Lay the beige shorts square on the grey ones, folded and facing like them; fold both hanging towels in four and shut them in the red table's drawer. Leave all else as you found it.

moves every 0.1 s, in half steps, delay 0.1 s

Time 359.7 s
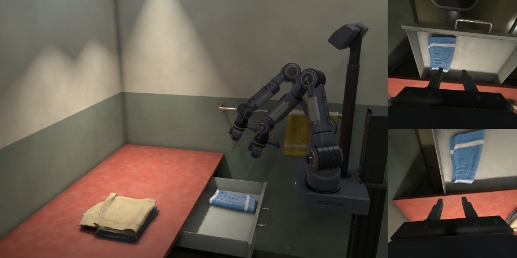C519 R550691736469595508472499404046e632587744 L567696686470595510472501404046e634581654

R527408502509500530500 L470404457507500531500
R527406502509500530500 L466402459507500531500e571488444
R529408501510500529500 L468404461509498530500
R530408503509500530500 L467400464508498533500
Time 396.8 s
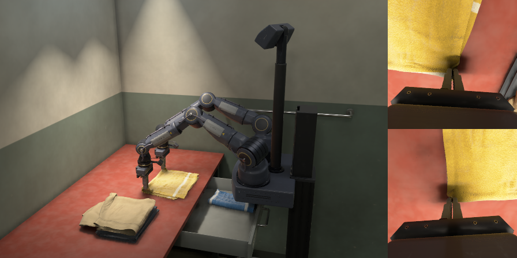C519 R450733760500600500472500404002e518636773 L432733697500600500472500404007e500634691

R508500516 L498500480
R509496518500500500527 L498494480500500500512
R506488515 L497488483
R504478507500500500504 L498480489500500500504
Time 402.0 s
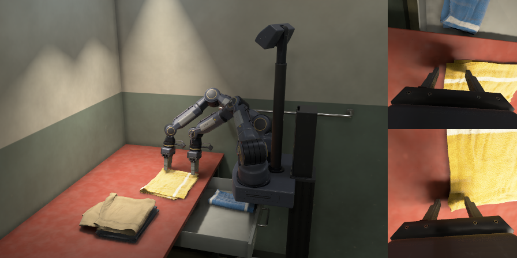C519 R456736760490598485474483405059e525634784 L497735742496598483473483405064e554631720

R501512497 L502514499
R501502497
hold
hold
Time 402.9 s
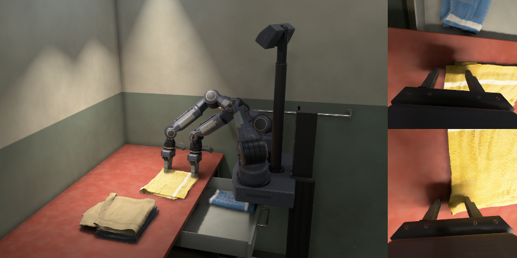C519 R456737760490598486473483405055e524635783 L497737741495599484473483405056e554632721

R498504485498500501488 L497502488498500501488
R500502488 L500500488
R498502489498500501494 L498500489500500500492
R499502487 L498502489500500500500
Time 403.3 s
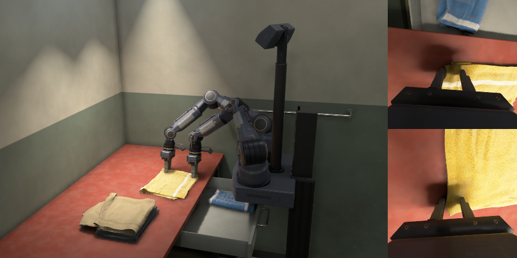C519 R456738758490598485473483405031e524635782 L496738739495598483473482405031e554632721

R498502489498498501495 L499500491500500500496
R498502489 L500500493
R499502491500500500494 L500502493500500500494
R498502489 L499502491
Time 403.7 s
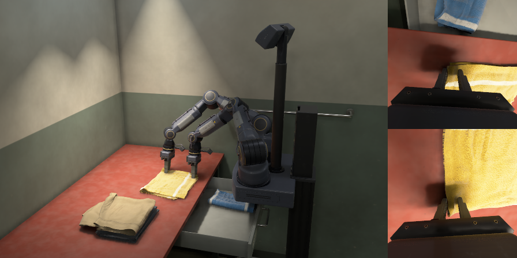C519 R455738756490598485474483405021e523635781 L495738738495598483473482405021e554632720

R500502493500500500495 L499500491500500500494
R500502493 L499500491
R500502493500500500495 L499502491500500500496
R499502491 L499502491
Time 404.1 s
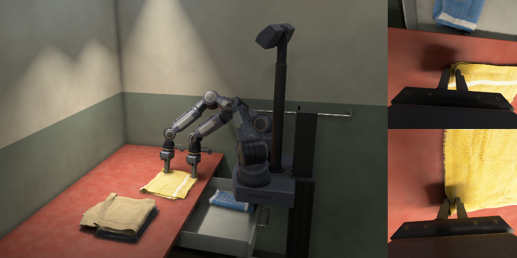C519 R455738755490598485474483405014e523635781 L495738737495598483473482405013e553631720

R499502491500500500493 L500502493500500500493
R500502493500500500493 L500502493500500500494
R501502495500500500495 L501502495
R502502496501500502495
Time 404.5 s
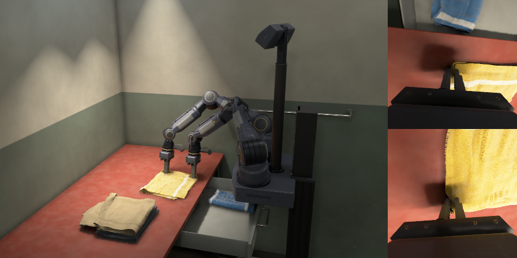C519 R455738754490598484474482405010e522635780 L495738736495598483473482405007e553631720

R502502496501500502495
hold
hold
L502502496
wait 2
R501490497 L502490496
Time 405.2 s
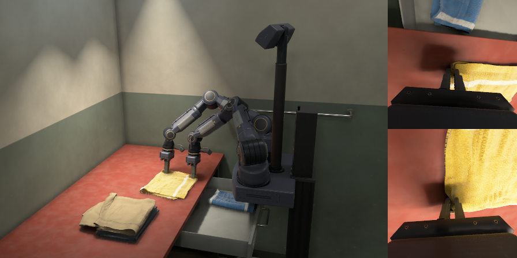C519 R455738754490598485474482405009e523635780 L495738736495598483473482405008e553630720

R501474497 L502474496502498499500
R499454494 L503454493504500500500
R499440491502502499500 L502440492504500500500
R500432488 L503434489506500499500e508454479
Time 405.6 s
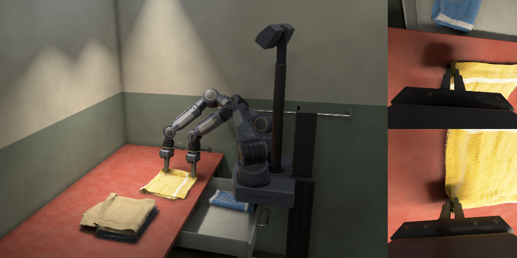C519 R454731753490598485474482405008e524629780 L495731735495599485473484405008e554623717

R498436485502500499500 L502438487507500496500e506456478
R496436481 L502438487508500498500
R497440479502500499500e507476489 L500440484508500498500
R498450480e507484491 L501450483508500498500
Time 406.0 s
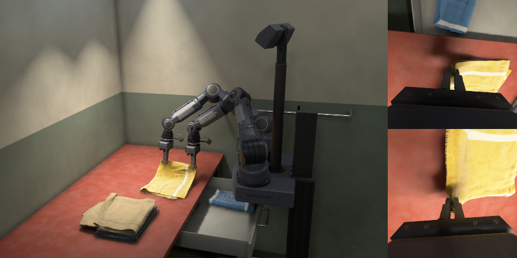C519 R454718750490598485473483405008e527622777 L495718733497599490472490404008e556613711

R498464485 L502464487
R498480489 L502480492502500499500
hold
hold
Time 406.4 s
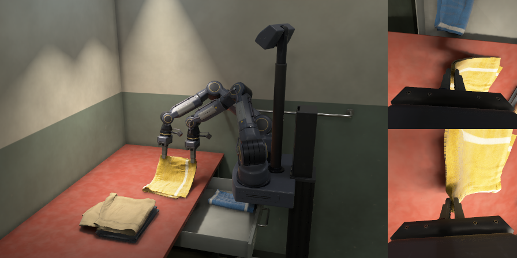C519 R453711747491599486473484405008e527621776 L495711731498600493472493404008e556609709

hold
hold
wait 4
R501482497503500501500 L503484498502498499500
R501462495 L503464498
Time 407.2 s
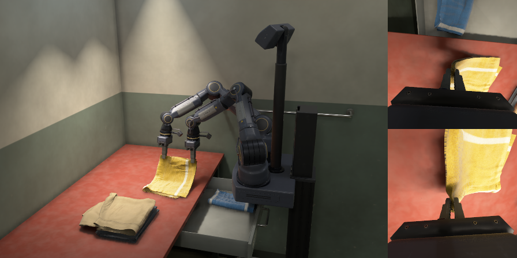C519 R453711748491599486473484405008e527620776 L495710731498600493473493404008e556609708

R503442489503500501500 L505442497504500500500
R504428488 L505430497506500499500
R503420489503500498500 L507422496506500499500
R503420493 L506420499506500499500e515468470
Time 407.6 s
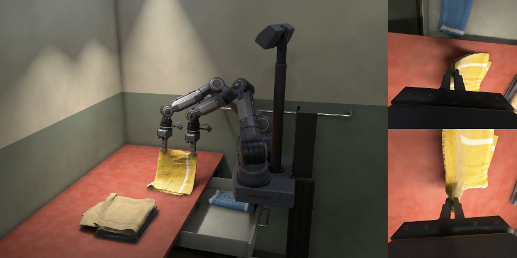C519 R454697746491599488473486405008e531614774 L496697731499600497473497404008e559601702

R504424495503500498500 L507422500505500497500
R506424499503500501500 L510424501505500497500
R506424499503500501500 L511424503508500498500
R508422502503500501500 L513424506510500497500
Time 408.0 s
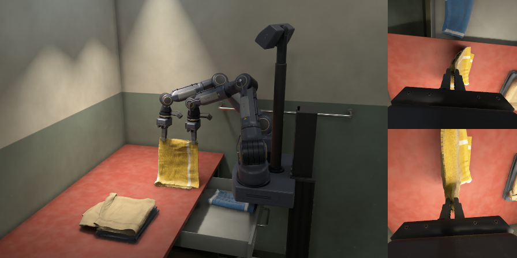C519 R455680746491599490473488404008e534607771 L497680732501600502473502404007e562595695

R512424504503500501500e518480499 L514424512510500497500e509478472
R513424506 L515426514510500497500e511482475
R512440509503500501500 L514440512508500498500
R509456507 L510456508506500499500
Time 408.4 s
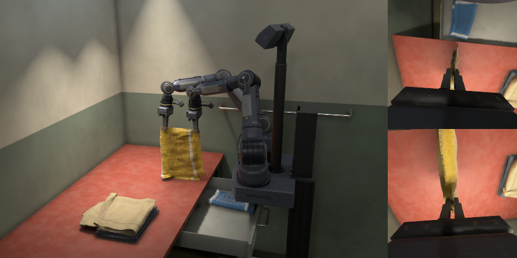C519 R457666747491599491473489404008e538603771 L500666734502600508473508404007e564590689

R505476501 L508476505
L504492500502500499500
hold
R502500499
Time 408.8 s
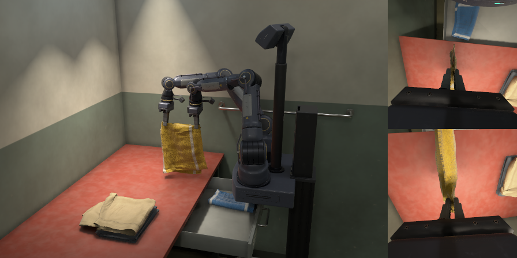C519 R457663748491599492473490404008e539602770 L500663735503599510473510404007e564590687

hold
hold
hold
hold
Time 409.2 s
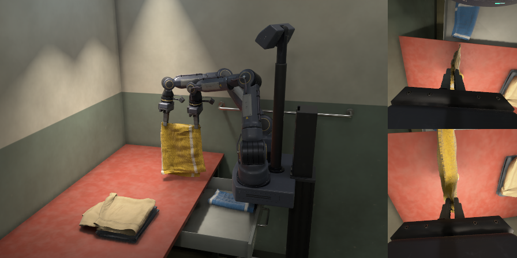C519 R457663748491599492473489404008e539602771 L501663735503599510473510404007e564590687

hold
hold
B497502500
B490506500
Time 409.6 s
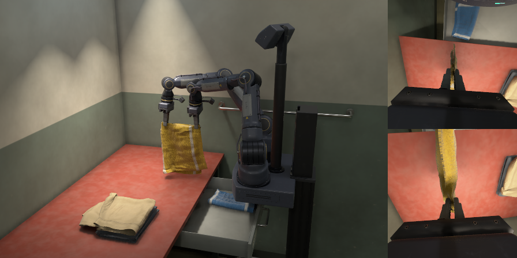C519 R458663748491599492473489404008e540602770 L501663735503599510473510404007e564590687

B480511500
B471516501
R506496494501500502500 B462521501
B455526500
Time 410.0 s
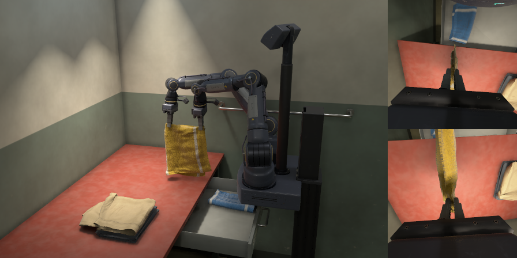C519 R467663738491599492474489404008e549602761 L510663726503599510473510404007e574589678

B449529500
B446531501
B443532501
B441534501
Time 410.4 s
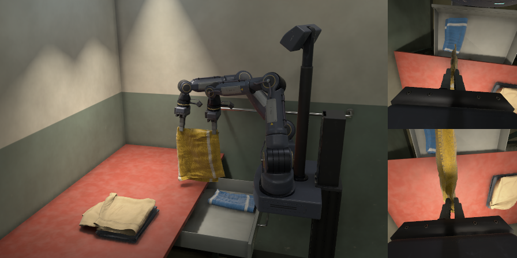C519 R485663719491599492474489404008e567602742 L528663707503599510473510404007e592590659

B440534501
B442533501
B447530500
B450529500
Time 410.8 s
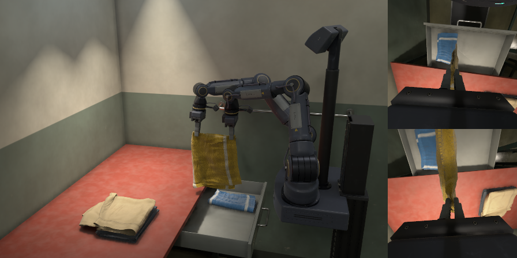C519 R505663699491599492474490404008e587602722 L548663686503599510473510404007e611590639

B457525500
B464521501
B472515501
B481510500
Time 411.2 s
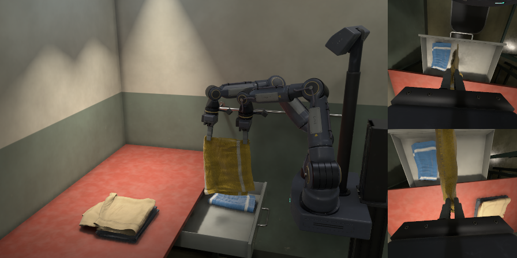C519 R518663685491599492474490404008e599602708 L561663672503599510473510404007e624590626

B491505500
hold
hold
hold
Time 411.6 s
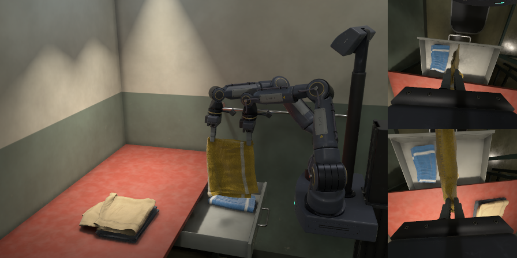C519 R519663684491599492474489404008e601602707 L562663671503599510473510404007e626590624

hold
hold
hold
hold
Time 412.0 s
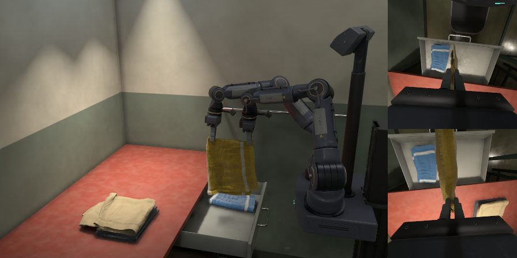C519 R520663684491599492474489404008e601602707 L563663671503599510473510404007e626590624

hold
hold
hold
hold
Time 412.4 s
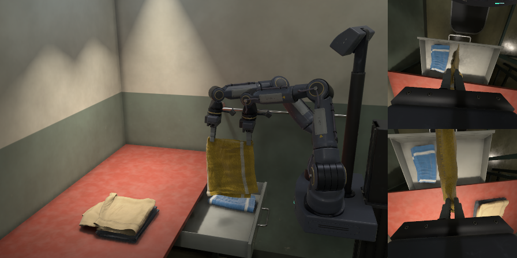C519 R520663684491599492474489404008e601602707 L563663671503599510473510404007e626590624

hold
hold
hold
hold
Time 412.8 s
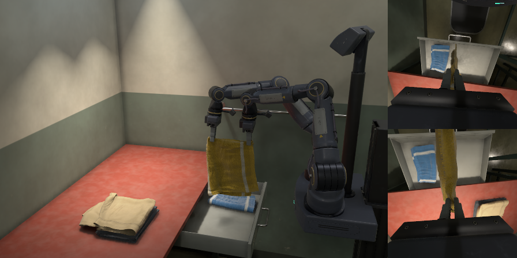C519 R520663684491599492474489404008e601602707 L563663671503599510473510404007e626590624

hold
hold
hold
hold
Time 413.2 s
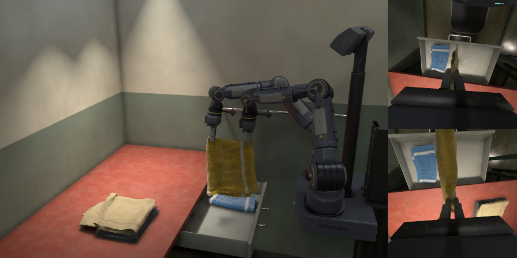C519 R520663684491599492474489404008e601602707 L563663671503599510473510404007e626590624

hold
hold
hold
hold
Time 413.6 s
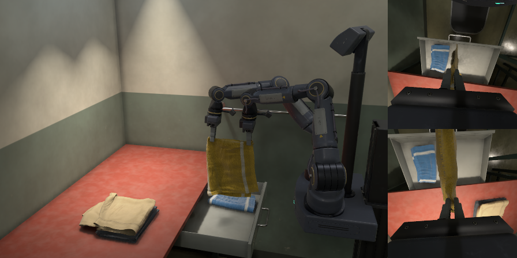C519 R520663684491599492474489404008e601602707 L563663671503599510473510404007e626590624

hold
hold
hold
hold
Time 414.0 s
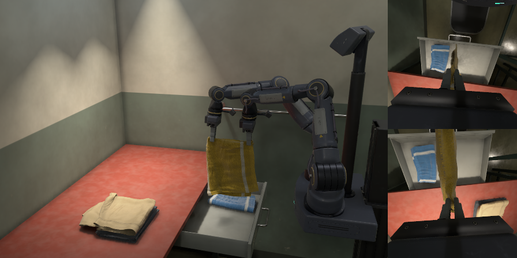C519 R520663684491599492474489404008e601602707 L563663671503599510473510404007e626590624

hold
hold
hold
hold
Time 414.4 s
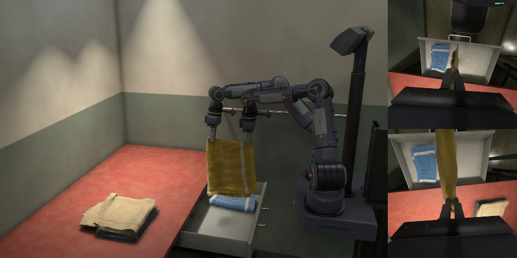C519 R520663684491599492474489404008e601602707 L563663671503599510473510404007e626590624

hold
hold
hold
hold
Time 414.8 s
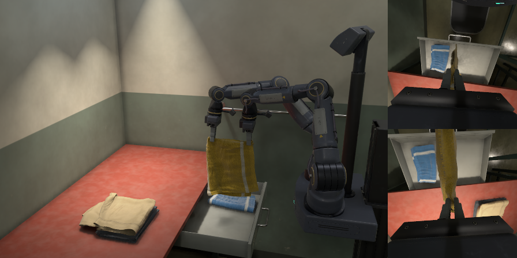C519 R520663684491599492474489404008e601602707 L563663671503599510473510404007e626590624

hold
hold
hold
hold
hold
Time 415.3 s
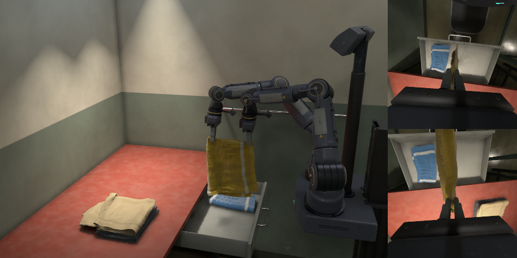C519 R520663684491599492474489404008e601602707 L563663671503599510473510404007e626590624

hold
hold
hold
B502499500
B509497500
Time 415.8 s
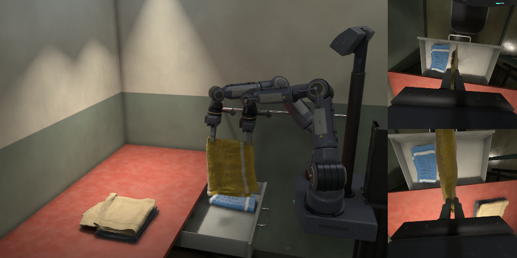C519 R520663684491599492474489404008e601602707 L563663671503599510473510404007e626590624

B518493500
B528489500
B537486499
B545484499
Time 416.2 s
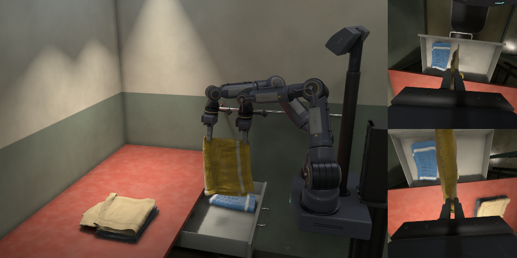C519 R512663689491599492474490404008e591602714 L555663676503599510473510404007e616590631

B551481499
B556479499
B562477499
B564476499
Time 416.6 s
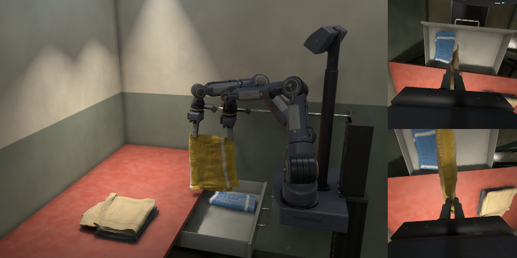C519 R493663704491599492474490404008e571602729 L536663691503599510473510404007e596590646

B565475499
B563476499
B563477500
B560478500
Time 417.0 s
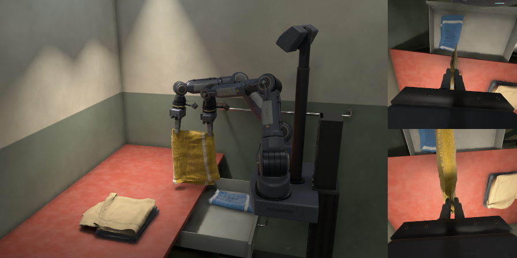C519 R470663722491599492473489404008e549602746 L513663709503599510473510404007e573590663

B555479499
B549481499
R505496497 B542484499
B533488500
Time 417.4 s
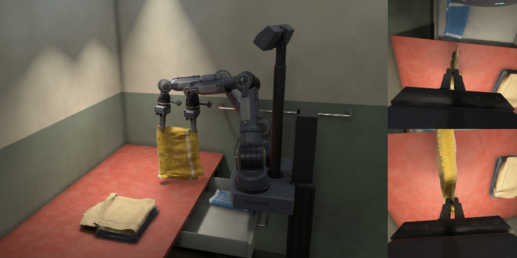C519 R450663737491599492473489404008e531602760 L493663724503600510473510404007e555590677

B524491500
B514495500
hold
hold
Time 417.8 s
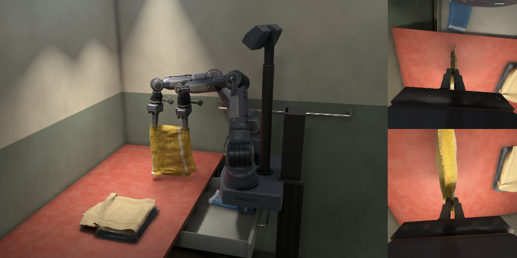C519 R442663742491599492473489404008e525602765 L485663729503599510473510404007e549589681

hold
hold
hold
hold
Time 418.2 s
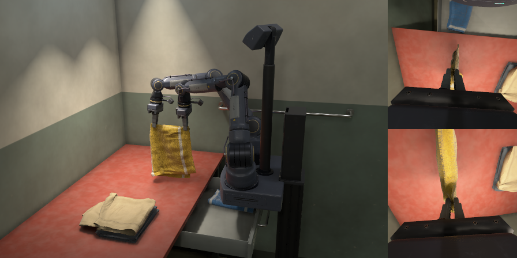C519 R443663742491599492473489404008e525602764 L486663729503599510473510404007e549590681

hold
hold
hold
R497496472 L497496472
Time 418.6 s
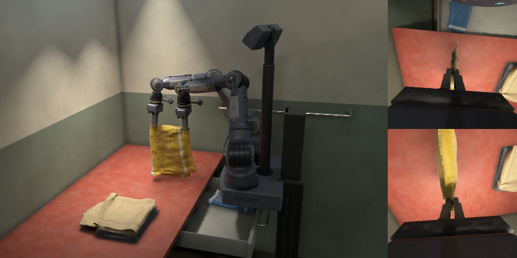C519 R443663742491599492473489404008e525602764 L485663729503599510473510404007e549590681

R491492442 L491492442
R484488411503500501500 L484490411502500499500
R482488396504500502500 L481488397503500498500e497470444
R480488393502500503500 L481488395
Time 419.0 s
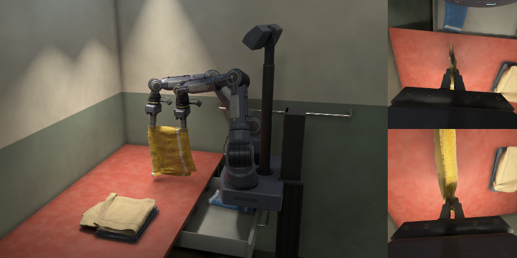C519 R440661729490599493473490404008e519603756 L483661716503599511473511404007e548584671

R481488402502500503500 L484490403502500499500
R483490412 L484492411503500501500
R484494419502500503500 L484492419
R486494427 L487492428502500499500e494490462
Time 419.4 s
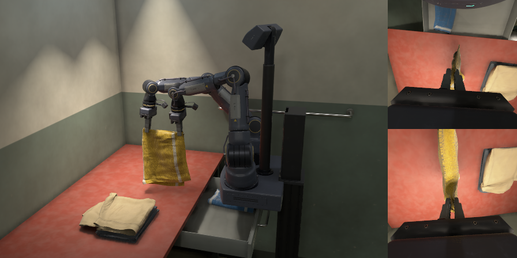C519 R436660708489599494473491404008e513605743 L479660696504599513473514405007e547579659

R489494434 L487494435
R489494443502500503500 L491496445502500499500
R490496452 L492496451
R494496462 L493496460502500499500
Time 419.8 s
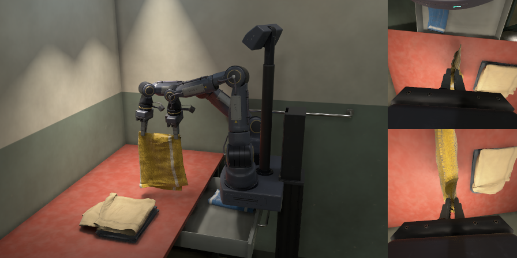C519 R433659695487599495474492404008e510609732 L476659683504599514473515405007e545578652

R493498469501502502500 L495496468
R495498475502502503500 L497498476502500499500
R496498481502500503500 L499500482503500501500
R499506491 L499506491
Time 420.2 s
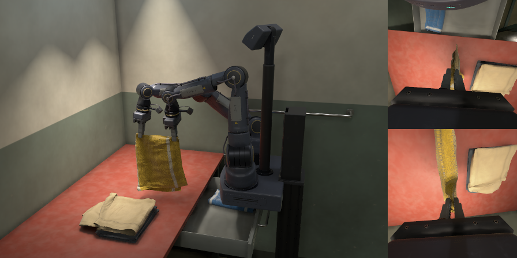C519 R431658688486599497473493404008e508611726 L474659676505599516473517405007e544577647

R500516500501500502500 L500514500
R503532512 L503532512
R505544525 L507546524e486506534
R511540542e505492551 L513542541502500499500e492508542
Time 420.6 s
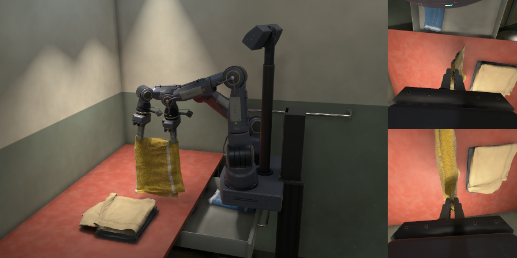C519 R431664689485599497473493404008e508610730 L474664677505599516473517405007e542578651

R518530557 L518530557500500500500
R521520562496500498500 L520520560497500502500
R521522559494500494500 L521520559494500501500
R519524556493500492500 L519522556492500502500
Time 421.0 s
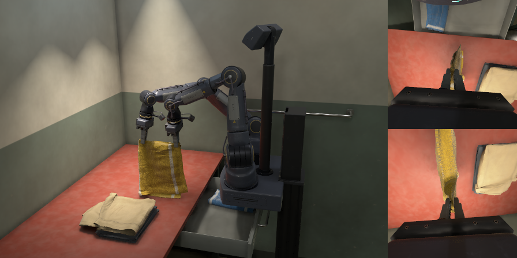C519 R434670701486599495473492404008e511608742 L477670688504599515473515405007e543580660

R516524554495498491500 L518524554492500502500
R517526555 L518528554
R517530553499500498500 L517530553e503520545
R518532550 L516532551
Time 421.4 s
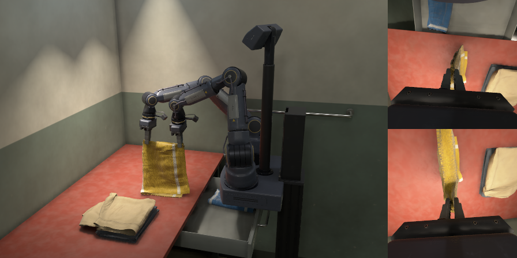C519 R437677712491599492473490404008e513607751 L480676700503599510473510404007e545584670

R517534548 L517534548
R516538546 L516538546
R513540546 L515540545
R514542547500500500500 L515542545498500501500
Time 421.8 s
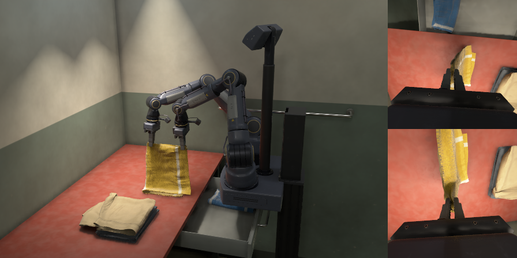C519 R440684723490599492473490404008e516607758 L483684710503599510473511404007e544588678

R515542545498500501500e506512538 L514544543495500503500
R514542543496500500500 L514544538490500503500
R514544543496500500500 L513544537489500504500
R513544541496500500500 L510542536488500503500
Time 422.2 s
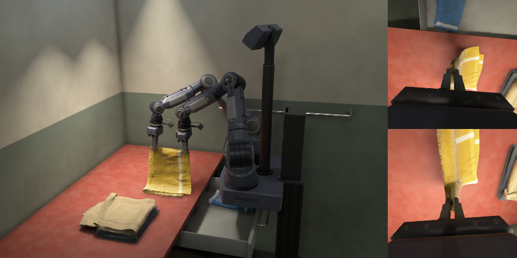C519 R443694733490599490473487404008e518610766 L486694720501600505473505404007e545595689

R512544539496500500500 L511544533488500503500e511550554
R512544539496500500500 L510546532486500504500e513552553
R511544538 L511544533487500505500e510550548
R511546538497500499500 L511546533490500503500e504548542
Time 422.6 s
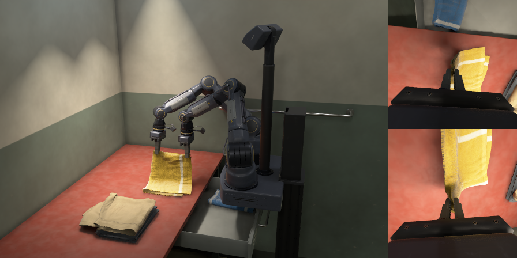C519 R445704742490599486473484405008e519614772 L488704727499600494473494404007e548606700

R511546538 L511546533494500501500
R511548538498500501500 L510548536497500502500
R510548536 L510548536
R510550536 L510550536
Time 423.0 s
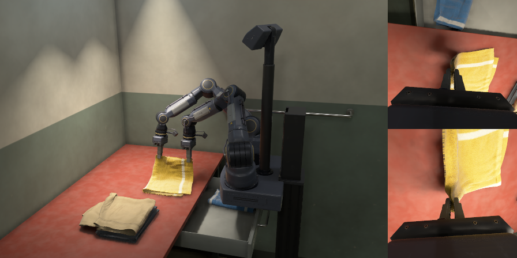C519 R447714750490598485474483405008e519619778 L490714735497599490473489404007e548615707

R510550536 L512550535
R512550535 L512548535500500500500
R512548535 L511548533498502501500
R513546537498500501500 L510548532496500500500
